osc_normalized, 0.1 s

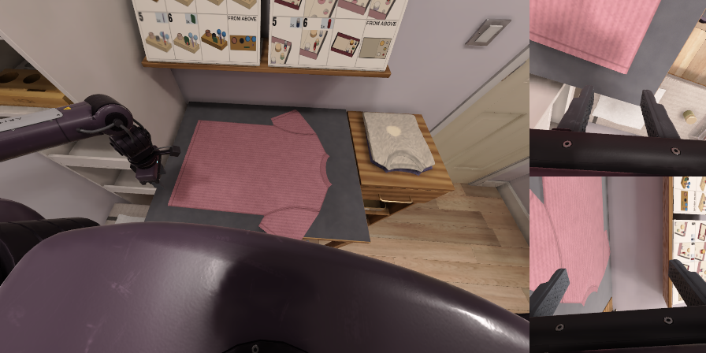R 198 -85 180, 89 43 -14, 13 6 99, 110. L 334 424 187, -3 11 -99, -93 -37 -1, 51. Base. Head 11 62. Camera 115 14 763, 46 9 -88, 20 -98 0

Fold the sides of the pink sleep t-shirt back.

[0.000, 0.000, 0.000, 0.000, 0.000, 0.000, -1.00, -0.022, 0.014, -0.019, -0.002, -0.007, -0.092, 0.15, 0.000, 0.000, 0.000, 0.000, 0.000]
